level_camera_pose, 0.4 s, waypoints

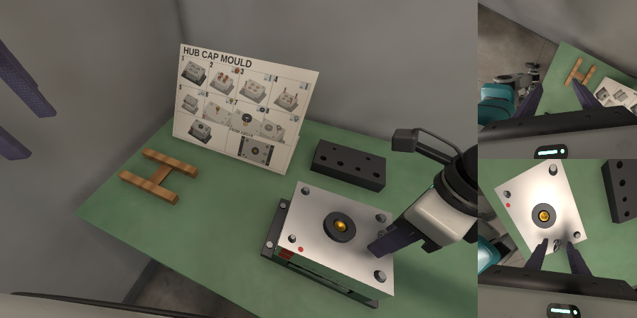R 268 381 124, 0 100 0, 83 0 56, 48. L -297 198 220, 0 100 0, -17 0 99, 77. Base. Head 7 50. Camera 527, 0 77 64, 100 0 0
R567595281500600500583500556048 L426549305500600500483500599077 B500500500 E500500

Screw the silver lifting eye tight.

R567595281501600500508500600048 E499500
